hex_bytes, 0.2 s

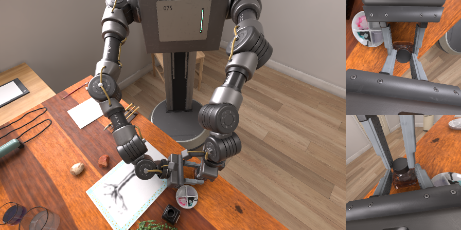R 84 671 240, 94 34 -1, -1 0 -100, 50. L 89 639 239, -17 98 4, 23 0 97, 31. Camera 1444, -2 79 61, 100 2 0

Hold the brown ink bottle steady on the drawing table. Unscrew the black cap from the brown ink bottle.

800800800800800800A17800800800800800800FCF
